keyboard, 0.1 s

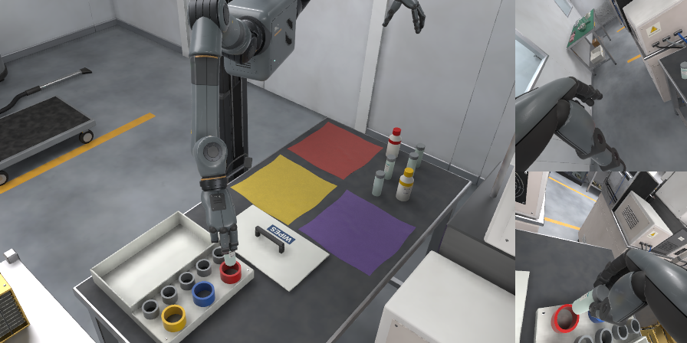R -72 857 797, 1 100 1, 19 1 -98, 21, tips 16 27 123, 25 65 125, 6 64 124, -14 43 56. L 515 680 1673, -1 100 0, -91 -1 41, 96, tips 17 13 122, 29 -106 123, 6 -107 125, -18 -107 121. Base. Camera 1039, 0 63 78, 100 0 0

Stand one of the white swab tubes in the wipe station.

R> a19 f1 s11 e1 x15
